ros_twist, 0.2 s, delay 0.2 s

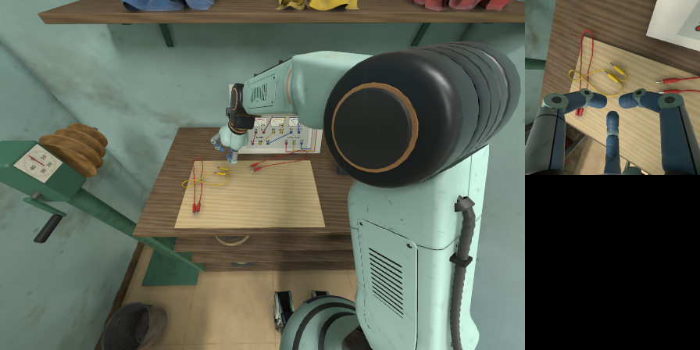R 500 335 1058, 18 37 -91, -16 -90 -40, 19, tips 0 -17 133, 15 9 133, -15 9 133. Base. Camera 47 209 1521, 60 -1 -80, -1 -100 0

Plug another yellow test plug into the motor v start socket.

twist: {linear: {x: 0.005, y: 0.018, z: -0.170}, angular: {x: 0.19, y: 0.11, z: -0.05}}
gripper: {position: 0.019}
thumb: {thumb_x: 0.000, thumb_y: 0.000, thumb_z: 0.000}
index: {index_x: 0.000, index_y: 0.000, index_z: 0.000}
middle: {middle_x: 0.000, middle_y: 0.000, middle_z: 0.000}
cmd_vel: {linear: {x: 0.000, y: 0.000}, angular: {z: 0.00}}
